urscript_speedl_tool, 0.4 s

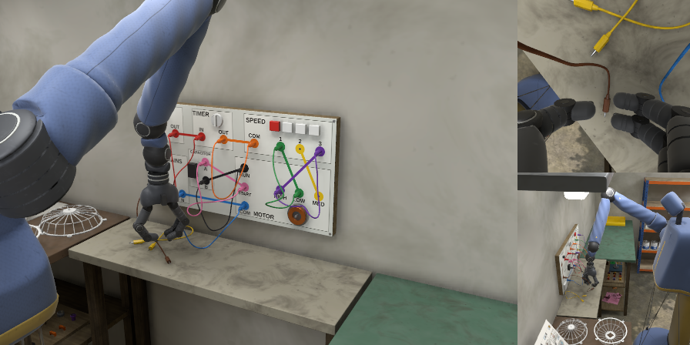R -290 640 1414, -1 100 0, 89 1 45, 20, tips 0 -22 158, 15 21 160, -15 21 160. Base. Camera 1526, 0 29 96, 100 1 0

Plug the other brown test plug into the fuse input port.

speedl(in_tool([0.003, 0.008, 0.009, 0.00, 0.00, -0.08]), a=5)
rq_move(221)
set_thumb([0.000, 0.000, 0.000])
set_index([0.000, 0.000, 0.000])
set_middle([0.000, 0.000, 0.000])
set_base([0.000, 0.000, 0.000])
